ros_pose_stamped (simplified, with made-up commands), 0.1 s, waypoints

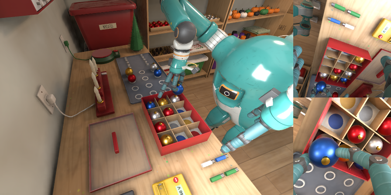R 406 -52 135, 11 9 -99, 82 56 14, 95, tips 0 -61 145, 12 -2 138, -12 105 127. L 370 252 221, 9 -24 -97, 95 33 1, 126, tips 0 75 145, 12 -74 147, -12 -74 147. Base. Camera 655 364 534, -20 -70 -69, -95 30 -4
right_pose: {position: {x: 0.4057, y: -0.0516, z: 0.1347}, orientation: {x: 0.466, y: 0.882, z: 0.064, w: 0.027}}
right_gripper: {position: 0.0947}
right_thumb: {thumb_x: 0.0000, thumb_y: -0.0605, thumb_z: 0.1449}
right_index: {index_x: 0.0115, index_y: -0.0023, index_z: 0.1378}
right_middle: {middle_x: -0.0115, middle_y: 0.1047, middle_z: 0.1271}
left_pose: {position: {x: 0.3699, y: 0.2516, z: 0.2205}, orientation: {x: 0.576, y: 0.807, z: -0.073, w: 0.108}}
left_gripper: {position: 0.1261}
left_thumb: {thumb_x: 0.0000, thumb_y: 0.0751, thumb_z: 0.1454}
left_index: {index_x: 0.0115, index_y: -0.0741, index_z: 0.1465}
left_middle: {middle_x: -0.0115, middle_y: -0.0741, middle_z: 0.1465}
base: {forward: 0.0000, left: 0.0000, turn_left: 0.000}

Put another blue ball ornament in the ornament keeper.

right_pose: {position: {x: 0.4065, y: 0.0006, z: 0.1297}, orientation: {x: 0.452, y: 0.890, z: 0.055, w: 0.018}}
right_gripper: {position: 0.0798}
right_thumb: {thumb_x: 0.0000, thumb_y: -0.0526, thumb_z: 0.1459}
right_index: {index_x: 0.0115, index_y: -0.0086, index_z: 0.1339}
right_middle: {middle_x: -0.0115, middle_y: 0.1045, middle_z: 0.1274}
left_pose: {position: {x: 0.3692, y: 0.2514, z: 0.2213}, orientation: {x: 0.576, y: 0.807, z: -0.074, w: 0.109}}
base: {forward: 0.0000, left: 0.0005, turn_left: 0.001}
